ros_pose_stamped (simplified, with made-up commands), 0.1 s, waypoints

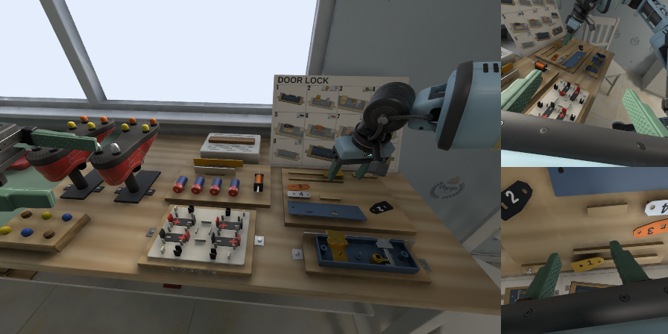R 586 -354 75, 26 -6 -96, 16 99 -2, 66. L 495 168 250, 1 -96 -26, -100 -1 1, 110. Base. Camera 242 -19 399, 79 -18 -59, -22 -98 0
right_pose: {position: {x: 0.5855, y: -0.3537, z: 0.0754}, orientation: {x: 0.078, y: 0.988, z: -0.020, w: 0.134}}
right_gripper: {position: 0.0663}
left_pose: {position: {x: 0.4951, y: 0.1683, z: 0.2499}, orientation: {x: 0.566, y: -0.558, z: 0.430, w: 0.428}}
left_gripper: {position: 0.1100}
base: {forward: 0.0000, left: 0.0000, turn_left: 0.000}

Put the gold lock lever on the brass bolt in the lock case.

right_pose: {position: {x: 0.6434, y: -0.3678, z: 0.0711}, orientation: {x: 0.056, y: 0.998, z: -0.005, w: 0.015}}
right_gripper: {position: 0.0790}
left_pose: {position: {x: 0.4951, y: 0.1683, z: 0.2500}, orientation: {x: 0.566, y: -0.558, z: 0.430, w: 0.428}}
base: {forward: -0.0004, left: -0.0003, turn_left: 0.000}
